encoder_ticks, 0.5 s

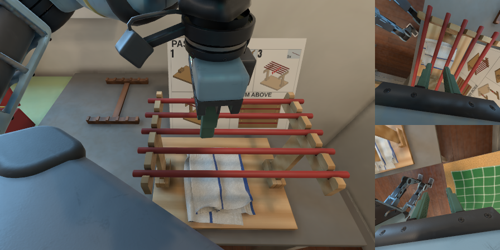R joints 132 76 -80 115 -67 102 14, 402 -353 282, -1 21 -98, 51 -84 -19, 40. L joints 135 34 -77 122 115 -101 38, 360 112 297, -1 0 -100, 81 58 -1, 28. Torso joints 393. Base. Head 31 50. Camera 185 40 511, 55 33 -77, 52 -86 0
3547,2911,1142,3360,1289,3207,2209,40,3582,2430,1170,3434,3351,901,2477,28,393,0,0,2048,2401,2618

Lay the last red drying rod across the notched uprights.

3546,2911,1140,3360,1288,3205,2208,40,3556,2681,1183,3448,3325,830,2330,28,393,0,0,2048,2401,2618
